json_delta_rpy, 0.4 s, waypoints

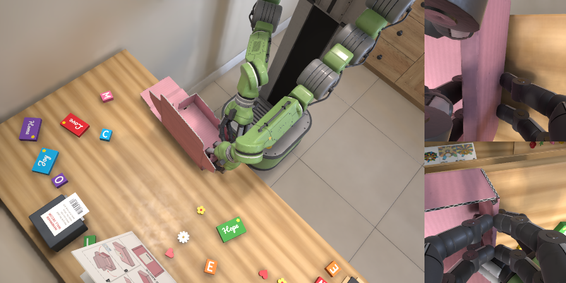R 615 115 97, 43 22 -88, 1 97 24, 0, tips 18 -8 146, 18 5 146, -18 5 146, -18 -8 146. L 672 116 25, 0 -37 -93, 1 93 -37, 7, tips 18 11 147, 18 -12 144, -18 -14 145, -18 8 145. Base. Camera 1129 355 1140, -40 -24 -89, -70 70 13

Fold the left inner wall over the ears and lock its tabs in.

{"right": {"position": {"x": 0.3, "y": -4.1, "z": -9.6}, "rotation": {"roll": 0.1, "pitch": -0.1, "yaw": -0.5}, "thumb": {"thumb_x": 0.0, "thumb_y": 6.1, "thumb_z": -2.1}, "index": {"index_x": 0.0, "index_y": -8.7, "index_z": -3.0}, "middle": {"middle_x": 0.0, "middle_y": -9.2, "middle_z": -3.3}, "ring": {"ring_x": 0.0, "ring_y": 7.6, "ring_z": -3.4}}, "left": {"position": {"x": 0.0, "y": -0.1, "z": 0.1}, "rotation": {"roll": -0.2, "pitch": 0.1, "yaw": 0.0}, "grip": 0.00, "thumb": {"thumb_x": 0.0, "thumb_y": -5.0, "thumb_z": -2.0}, "index": {"index_x": 0.0, "index_y": 7.5, "index_z": -3.3}, "middle": {"middle_x": 0.0, "middle_y": 9.1, "middle_z": -3.5}, "ring": {"ring_x": 0.0, "ring_y": -5.0, "ring_z": -1.8}}, "base": {"forward": 0.1, "left": -0.1, "turn_left": 0.0}}
